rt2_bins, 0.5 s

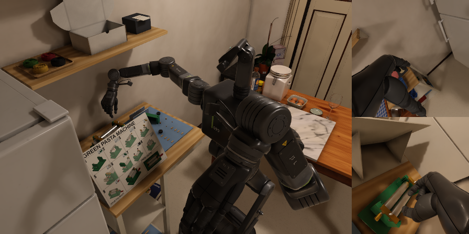R 282 -641 211, 1 0 -100, 84 55 1, 15, tips 15 26 125, 15 68 126, 7 43 75, -10 41 66, -21 39 59. L 514 322 622, 0 0 -100, -100 0 0, 96, tips 15 12 123, 21 -106 124, 4 -106 125, -13 -107 122, -28 -104 102. Base. Camera 746 514 1090, -50 -62 -61, -77 63 -2

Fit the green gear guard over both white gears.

0 128 128 128 128 128 128 0 129 101 126 135 153 126 128 175 163 128 128 128 128 128 128 128 128 128 128 128 128 0 128 128 128 128 128 128 128 128 128 128 128 128 128 128 128 128 128 128
